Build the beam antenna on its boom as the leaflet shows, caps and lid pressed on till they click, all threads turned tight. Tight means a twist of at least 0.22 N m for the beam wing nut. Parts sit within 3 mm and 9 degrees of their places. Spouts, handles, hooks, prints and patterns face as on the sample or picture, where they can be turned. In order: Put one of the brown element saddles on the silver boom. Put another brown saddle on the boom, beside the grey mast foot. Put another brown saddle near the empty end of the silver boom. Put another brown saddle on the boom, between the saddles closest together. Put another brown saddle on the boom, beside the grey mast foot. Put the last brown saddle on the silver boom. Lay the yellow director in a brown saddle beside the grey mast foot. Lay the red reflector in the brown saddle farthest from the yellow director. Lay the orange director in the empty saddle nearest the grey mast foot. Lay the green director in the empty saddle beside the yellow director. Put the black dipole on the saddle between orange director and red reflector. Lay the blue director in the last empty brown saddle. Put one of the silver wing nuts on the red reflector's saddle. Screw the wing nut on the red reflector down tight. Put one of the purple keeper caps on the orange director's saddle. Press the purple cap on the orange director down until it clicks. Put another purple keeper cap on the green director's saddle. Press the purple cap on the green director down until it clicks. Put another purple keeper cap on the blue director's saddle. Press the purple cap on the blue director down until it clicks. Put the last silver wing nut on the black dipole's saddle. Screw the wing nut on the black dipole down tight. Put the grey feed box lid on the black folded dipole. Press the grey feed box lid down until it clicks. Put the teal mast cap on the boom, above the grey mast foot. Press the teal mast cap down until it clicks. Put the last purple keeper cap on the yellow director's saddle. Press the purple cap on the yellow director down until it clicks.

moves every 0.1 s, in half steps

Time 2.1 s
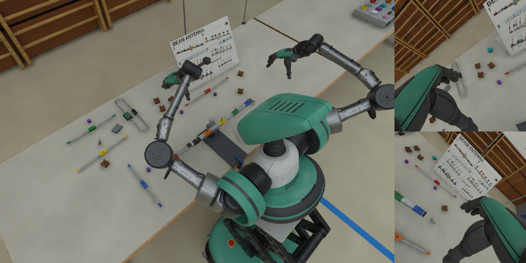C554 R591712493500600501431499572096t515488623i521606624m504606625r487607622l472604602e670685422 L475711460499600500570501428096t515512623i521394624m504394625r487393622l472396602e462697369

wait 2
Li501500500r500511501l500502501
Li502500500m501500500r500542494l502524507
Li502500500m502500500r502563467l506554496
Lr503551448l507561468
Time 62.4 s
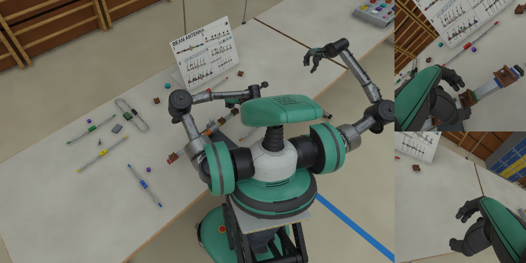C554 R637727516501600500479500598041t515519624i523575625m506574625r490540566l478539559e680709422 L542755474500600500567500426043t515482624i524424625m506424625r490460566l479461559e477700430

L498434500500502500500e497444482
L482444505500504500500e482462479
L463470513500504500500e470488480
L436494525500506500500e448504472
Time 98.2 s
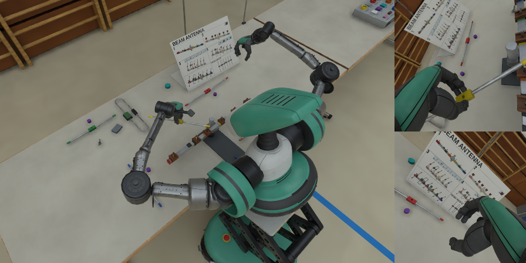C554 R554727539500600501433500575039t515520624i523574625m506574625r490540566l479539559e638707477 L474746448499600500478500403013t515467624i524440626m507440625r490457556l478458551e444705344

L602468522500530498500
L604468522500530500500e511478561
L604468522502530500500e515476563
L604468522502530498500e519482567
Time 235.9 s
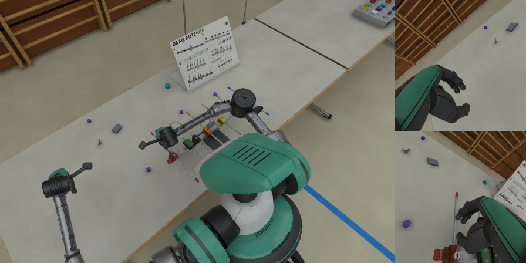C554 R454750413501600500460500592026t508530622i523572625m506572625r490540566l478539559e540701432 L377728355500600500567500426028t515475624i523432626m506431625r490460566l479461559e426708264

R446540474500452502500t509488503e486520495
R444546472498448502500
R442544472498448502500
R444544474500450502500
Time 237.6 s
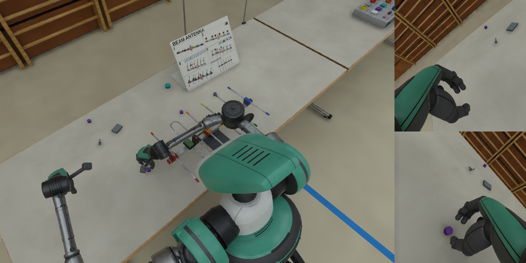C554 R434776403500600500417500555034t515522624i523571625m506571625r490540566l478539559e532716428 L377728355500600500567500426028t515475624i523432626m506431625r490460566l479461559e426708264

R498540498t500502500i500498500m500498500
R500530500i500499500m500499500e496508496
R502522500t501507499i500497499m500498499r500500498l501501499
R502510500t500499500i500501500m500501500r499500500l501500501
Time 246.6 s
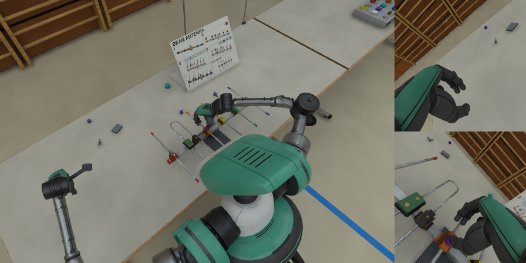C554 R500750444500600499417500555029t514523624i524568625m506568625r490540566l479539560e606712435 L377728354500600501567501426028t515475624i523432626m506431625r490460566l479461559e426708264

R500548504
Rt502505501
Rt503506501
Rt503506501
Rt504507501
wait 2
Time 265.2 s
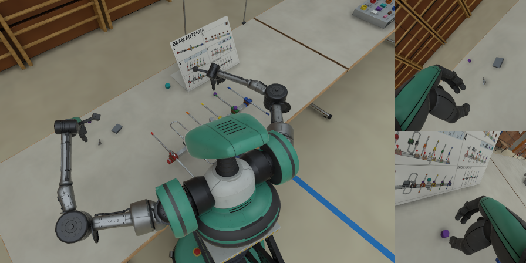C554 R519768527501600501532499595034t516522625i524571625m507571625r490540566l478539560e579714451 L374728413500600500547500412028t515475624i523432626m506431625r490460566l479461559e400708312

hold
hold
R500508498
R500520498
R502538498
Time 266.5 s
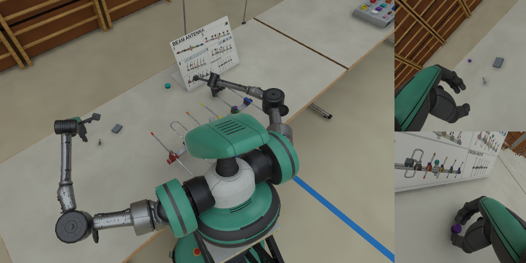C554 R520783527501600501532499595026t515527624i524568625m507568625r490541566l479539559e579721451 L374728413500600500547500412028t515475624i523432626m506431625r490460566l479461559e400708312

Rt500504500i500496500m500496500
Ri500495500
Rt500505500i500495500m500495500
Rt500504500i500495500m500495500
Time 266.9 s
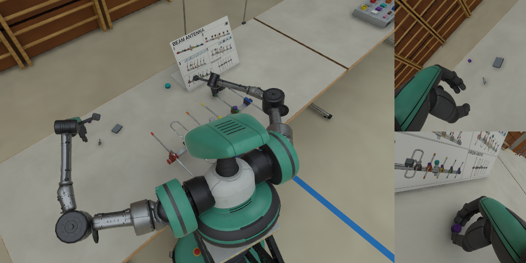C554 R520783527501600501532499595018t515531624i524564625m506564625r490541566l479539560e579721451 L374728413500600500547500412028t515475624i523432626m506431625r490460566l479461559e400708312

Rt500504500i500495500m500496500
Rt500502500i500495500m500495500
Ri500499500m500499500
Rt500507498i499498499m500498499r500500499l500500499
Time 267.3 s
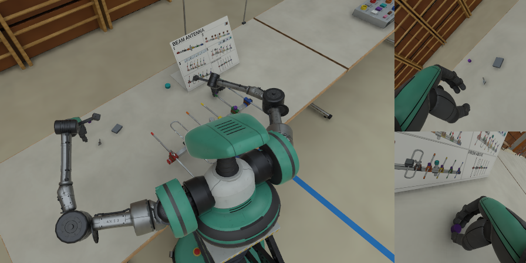C554 R520783527501600501532499595015t515531625i524561626m507561626r490541566l479539560e579721451 L374728413500600500547500412028t515475624i523432626m506431625r490460566l479461559e400708312

Rt501512496i499496498m500497498r500500497l500500497
Rt501513496i499495498m499496498l501500497
Ri499493498m499494498r500500497
Rr500500497l501501498
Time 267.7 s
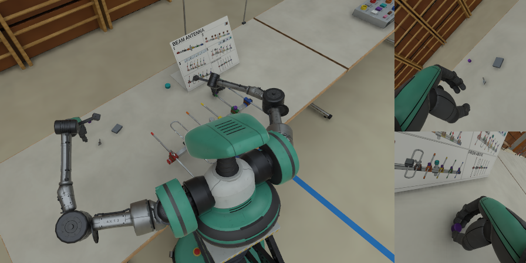C554 R520783527501600501532499595012t515534624i524561625m506561625r490540563l479539557e579721451 L374728413500600500547500412028t515475624i523432626m506431625r490460566l479461559e400708312

Rl500500498
Rm500495498r500500497l500500498
Rr500500497l500500498
R500494498
R500482498r500501497l500501498
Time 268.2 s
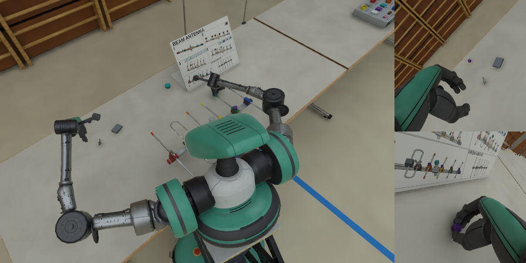C554 R520783527501600501532499595012t515534624i524561626m506560625r490540559l479540553e579721451 L374728413500600500547500412028t515475624i523432626m506431625r490460566l479461559e400708312

R502458496500502500500e508476499
R505432488500504500500e514466499
R508414475500506500500r499501499l500501499e524464496
R509406463500508500500e526464496
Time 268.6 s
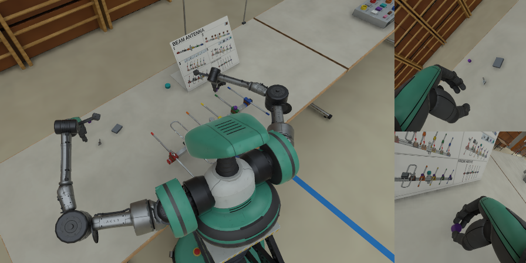C554 R521770524501600501535499594012t515534624i524561626m506560625r490541557l478541552e582715450 L374728413500600500547500412028t515475624i523432626m506431625r490460566l479461559e400708312

R515406457500510500500e530464494
R522410452498512500500r500501499e531466492
R538422447498512498500e547472484
R558440439500512498500e561482479
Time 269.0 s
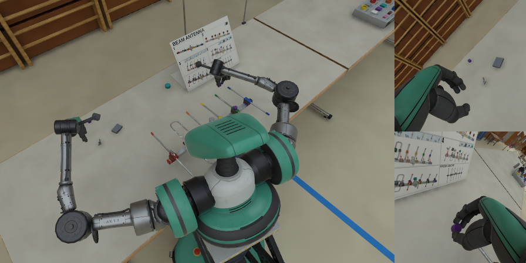C554 R526751514501600501542498591012t515534624i524561626m506560625r490542556l478542551e590708448 L374728413500600500547500412028t515475624i523432626m506431625r490460566l479461559e400708312

R571460434498512500500e574494472
R579474434498512500500e578498466
R583484435498510498500e579500460
R583486435498510498500
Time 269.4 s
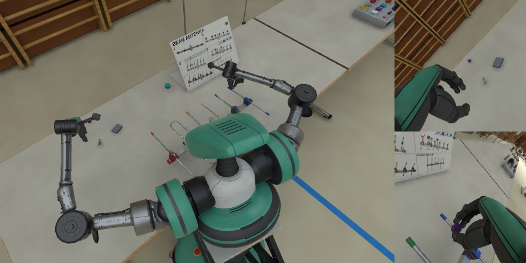C554 R542745501501600502550498587012t515534624i524561626m506560625r490542556l478542551e606707441 L374728413500600500547500412028t515475624i523432626m506431625r490460566l479461559e400708312

R579490438498510500500
R570488444500510500500
R553498460498508498500
R528512478
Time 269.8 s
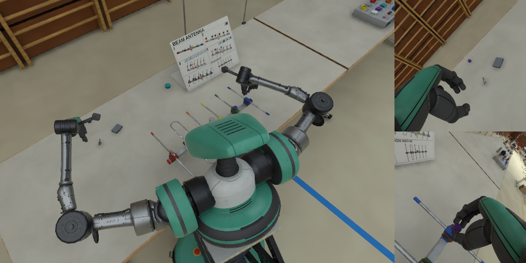C554 R556743489501600502555498583012t515534624i524561626m506560625r490542556l478542551e619709432 L374728413500600500547500412028t515475624i523432626m506431625r490460566l479461559e400708312

R511518491
hold
hold
hold
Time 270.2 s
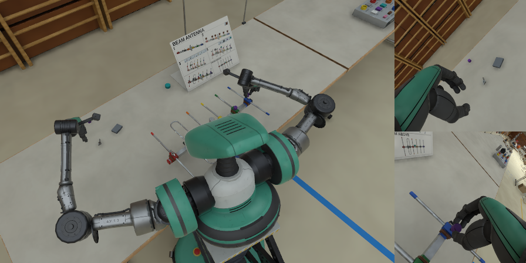C554 R558745488501600501556499583012t515534624i524561626m506560625r490542556l478542551e620710431 L374728413500600500547500412028t515475624i523432626m506431625r490460566l479461559e400708312

R508506503
R515514509
R513524507
R504528502
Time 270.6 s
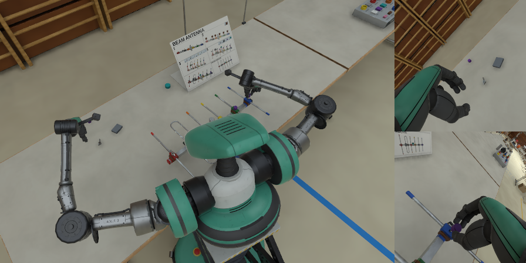C554 R560748489501600500556499583012t515534624i524561626m506560625r490542556l478542551e622711430 L374728413500600500547500412028t515475624i523432626m506431625r490460566l479461559e400708312

R500528500
R500522500
R500514500
hold
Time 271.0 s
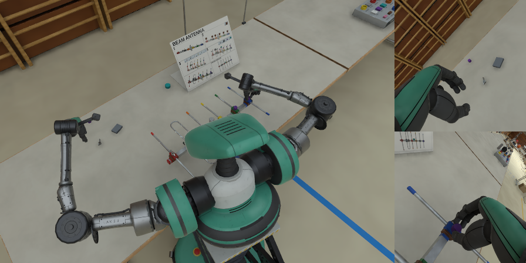C554 R560753489501600501556499583012t515533624i524561625m506560625r490542556l478542551e622712430 L374728413500600500547500412028t515475624i523432626m506431625r490460566l479461559e400708312

hold
hold
Rt500508498i499495499m500497499
Rt500503499i500498499m500499499
Rt500499500i500501500m500501500
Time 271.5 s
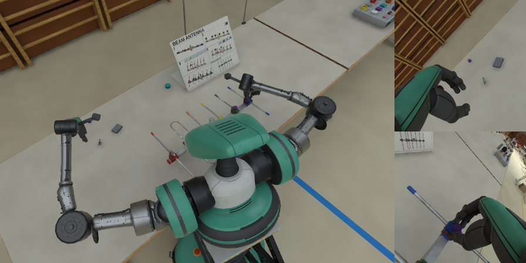C554 R560753489501600501556499583013t515533624i524560626m506560625r490542556l478542551e622712430 L374728413500600500547500412028t515475624i523432626m506431625r490460566l479461559e400708312

Ri500502500m500501500
Rt501499500i500503500m500502500
Rt501498500i500503500m500503500
Rt501495500i500506500m500506500r500499501l500499501
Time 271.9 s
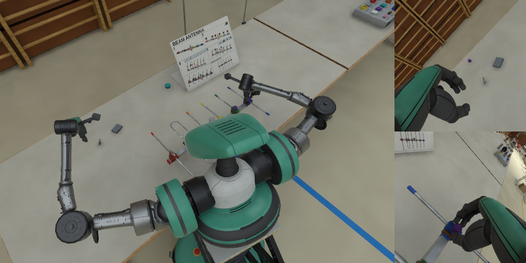C554 R560753490501600501556499583018t515530624i524564625m506563625r490542556l478542551e622712430 L374728413500600500547500412028t515475624i523432626m506431625r490460566l479461559e400708312

Rt500495500r500497503l500499504
Ri500503500r500498506l500499503
Rl501499505
Rr500500503l501499504
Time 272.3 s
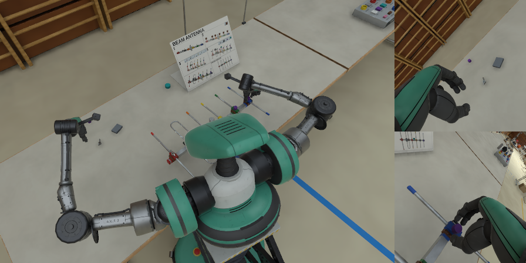C554 R560753490501600501556499583027t515526624i524568625m506567625r490540562l478540556e622712430 L374728413500600500547500412028t515475624i523432626m506431625r490460566l479461559e400708312

Rr500500502l501499504
Rr500500502
Rr500500502
Rr500500502l500500501
R500498498r500500502
R500490498
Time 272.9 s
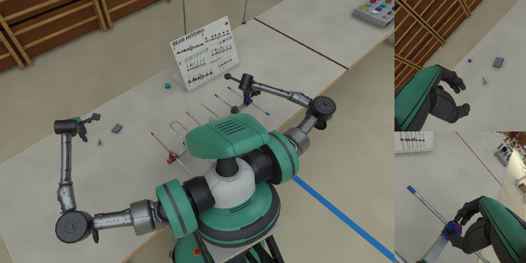C554 R560753489501600501556499583027t515526624i524568625m506568625r490540565l478539560e622712430 L374728413500600500547500412028t515475624i523432626m506431625r490460566l479461559e400708312

R502480502
R507476512
R513478519
R516492523
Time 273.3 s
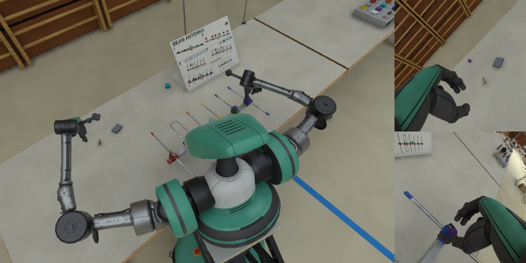C554 R561749492502600500556499583027t515526624i524568625m506568625r490540566l478539560e622711430 L374728413500600500547500412028t515475624i523432626m506431625r490460566l479461559e400708312

R516506521
R511518513
R504522506
R502528502t500501500
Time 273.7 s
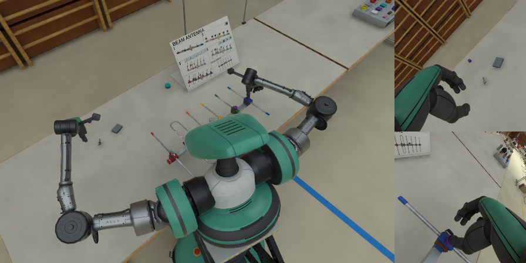C554 R563750495501600501556499583028t515525624i524568625m506568625r490540566l478539560e622712429 L374728413500600500547500412028t515475624i523432626m506431625r490460566l479461559e400708312

R502536502
R504538504t501501500
R504540504
R504544504t502502501
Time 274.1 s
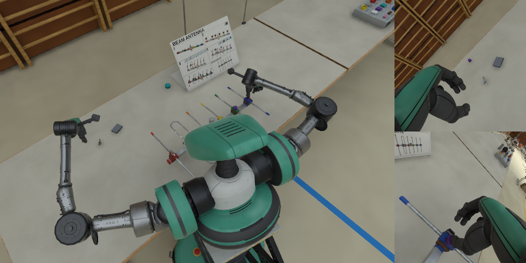C554 R563750494500600501556499583028t514525623i524568625m506568625r490540566l478539560e622712429 L374728412500600501547501412028t515475624i523432626m506431625r490460566l479461559e400708312

R504544504500502496500
hold
Rt503502501
hold
Rt504502502
hold
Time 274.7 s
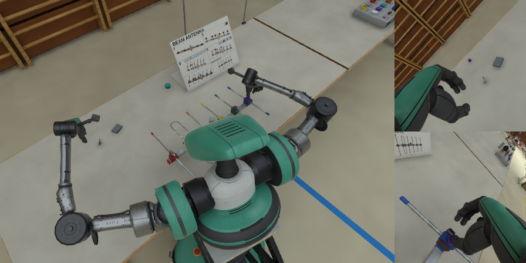C554 R563750494499600501556500583027t513526624i524568625m506568625r490540566l478539560e622712429 L374728412500600501547501412028t515475624i523432626m506431625r490460566l479461559e400708312

Rt505502502
R506546506
R504548506
R504550506
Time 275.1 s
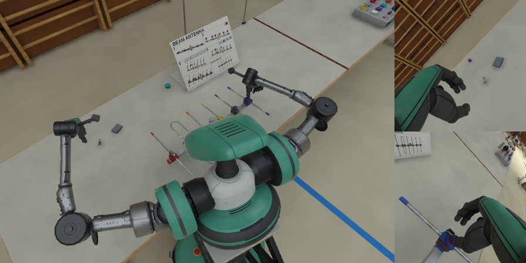C554 R563750495498600501556500583027t514525625i524568625m506568625r490540566l478539560e622712429 L374728412500600501547501412028t515475624i523432626m506431625r490460566l479461559e400708312

Rt505502500
R504552506t506502500
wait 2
Rt507502501
hold
Rt507503501
hold
R504546504t508503501
R504526502 L501506514498494500500
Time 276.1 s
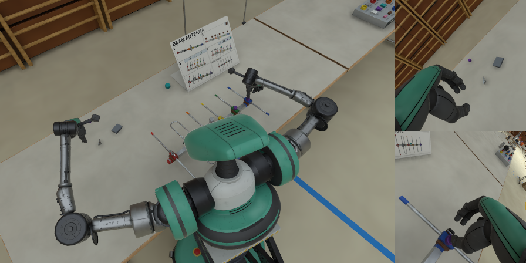C554 R563750494499600500556501583027t515526625i524568625m506568625r490540566l478539560e623712429 L374728412500600501548501412028t515475624i523432626m506431625r490460566l479461559e400708312

R502502502 L500514520498488500500
R500484502t506502500 L498528528498478500500
R498470502504496496500e498484502 L495538535500466500500
R494454504504484498500t496499499 L491548537500454500500
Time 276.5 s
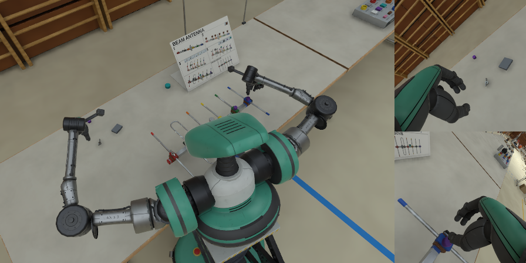C554 R563746495501600500554499584025t521528625i524568625m506568625r490540566l478539560e622711429 L373734419500600500564500423028t515475624i523432626m506431625r490460566l479461559e399708316

R491446511502472500500t494498499 L489558543500448500500
R490456521500458500500 L490564549500444500500
R486468529500446500500t497499500 L492566551500442500500
R484474531500440500500 L490566549498442500500e504494580
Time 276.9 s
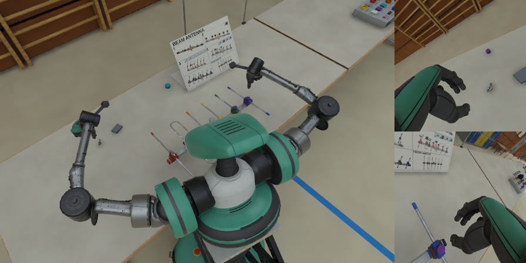C554 R560737500501600501523499597027t515526624i524568625m506568625r490540566l478539560e623709428 L371748429501600500590500456028t515475624i523432626m506431625r490460566l479461559e398708329

R484472529500438500500 L490564549498444502500e509500592
R484472529500438500500 L490560549500444502500e515506595
R484474529500440502500 L492562547500444500500
R484474527500444502500 L491554543500452500500
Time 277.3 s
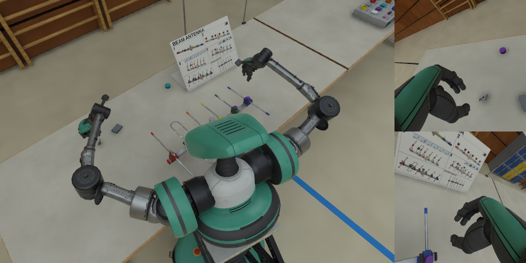C554 R557731506501600500478500598027t515526624i524568625m506568625r490540566l478539560e624709428 L369760439500600500600500496028t515475624i523432626m506431625r490460566l479461559e402708349

R488480523500450500500 L492550533500464502500
R489484517502462500500 L495542518500478502500
R495490510502476502500 L498532506
R498494504 L500516500
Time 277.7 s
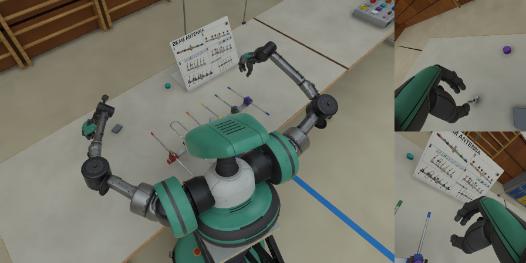C554 R555728509501600501455499589027t515526624i524568625m506568625r490540566l478539560e622708430 L368768443500600500600500509028t515475624i523432626m506431625r490460566l479461559e405712360

R498498500500498500500
hold
hold
hold
R502500500
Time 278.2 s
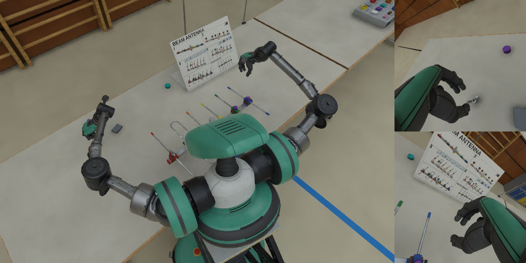C554 R555728509501600501455500589027t515526624i524568625m506568625r490540566l478539560e622708430 L368768443500600500600500509028t515475624i523432626m506431625r490460566l479461559e405712360

L500506498
L498514498
L496530498500504500500
L496546496500506500500
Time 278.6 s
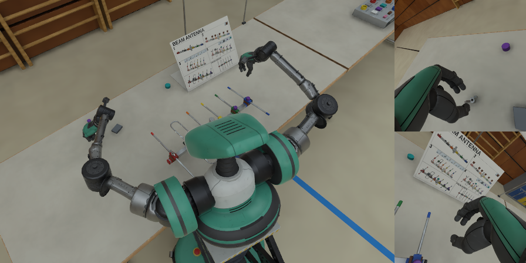C554 R555727509501600501455500589027t515526624i524568625m506568625r490540566l478539560e622708430 L367773442500600500600500507028t515475624i523432626m506431625r490460566l479461559e405714359

L496552496500506500500
L498546498e502512500
L500536498i500502499
L500526500t501495499i500504499m500503499r500500499l500500499
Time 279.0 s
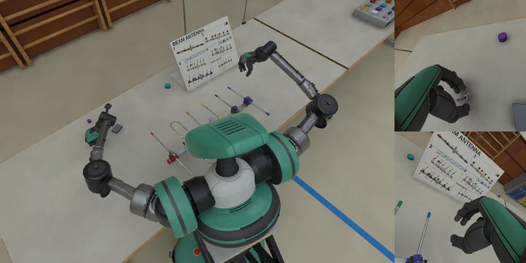C554 R555727509501600501455500589027t515526624i524568625m506568625r490540566l478539560e622708430 L367782442500600500600500505028t515475624i523433625m506431625r490460566l479461559e405717359

L500518498t500499500i500502500m500502500r500500501l500500501
L500508500t500499500m500501500r500500501l501500500
Lt500495499i500502499m500502499r500500499l500500499
Lt500493499i500503499m500503499r500500497l501500497
Lt501491498i500504499m500504499
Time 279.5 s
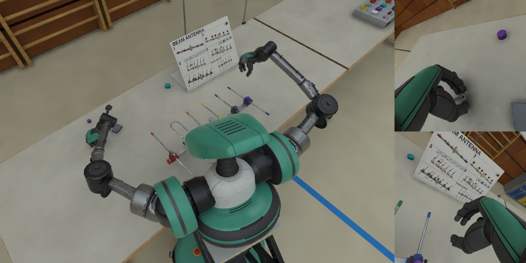C554 R555727509501600501455500589027t515526624i524568625m506568625r490540566l478539560e622708430 L367784442500600500600500505018t515469623i523437624m506435624r490460565l479461558e405718360

Lt501493498i500504499m500504499r500500497l501499497
Lr500500497
Lt500497500i500503500m500502500l500500498
Lt500499500i500502500r500500497l500500498
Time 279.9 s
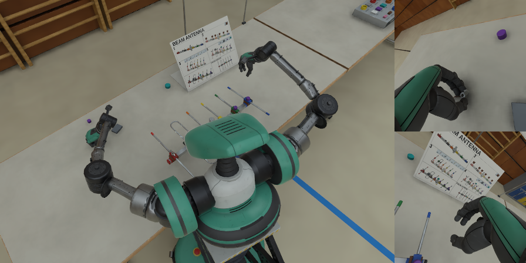C554 R555728509501600501455500589027t515526624i524568625m506568625r490540566l478539560e622708430 L367784442500600500600500505010t516463622i523439624m506439623r490460561l479460555e405718360

Lt500502501i500501500m500499501l500500498
Lt500503501r500499498l500499498
Lt500501501m500500501
Lr500498500l500499500
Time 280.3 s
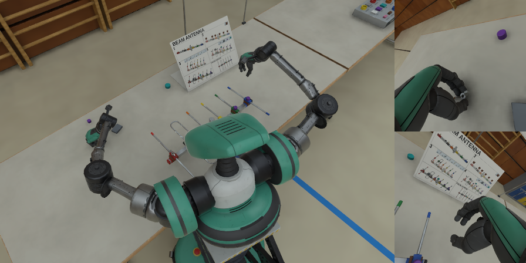C554 R555728509501600501455500589027t515526624i524568625m506568625r490540566l478539560e622708430 L367784442500600500600500505012t516466623i524440624m506438624r490459559l479460553e405718360

hold
L500500498t500499500i500502501m500501500
L500488498t500498500
L502470498500502500500i500502500m500501500
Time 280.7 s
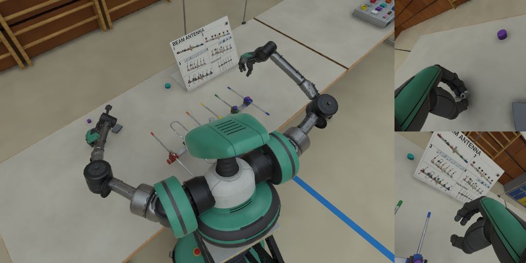C554 R555728509501600501455500589027t515526624i524568625m506568625r490540566l478539560e622708430 L367783442500600500600500505010t516465623i524440625m506439625r490458559l478459553e405718359

L511440491500506500500m500502500
L522418478500510500500i500503500
L534408467500514500500t500497499i499503499e480460445
L547412462500518498500t500496499m500501499e481464441
